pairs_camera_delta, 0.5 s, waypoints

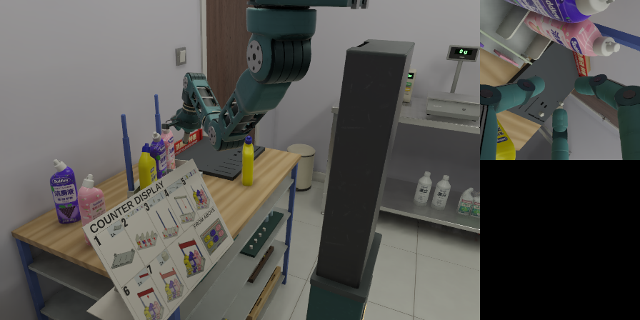R -208 -107 1358, -26 34 90, 0 -94 35, 39, tips 0 -28 153, 24 14 153, -24 14 152. Base. Camera 718, 2 -91 -41

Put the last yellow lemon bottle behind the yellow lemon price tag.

position x=+188 y=+2 z=+57 rotation rx=+0.4 ry=+8.5 rz=-31.5 grip=+1 thumb thumb_x=+0 thumb_y=+0 thumb_z=+0 index index_x=+1 index_y=+0 index_z=+0 middle middle_x=-1 middle_y=+0 middle_z=+0 | base forward=+0 left=+0 turn_left=+0.0
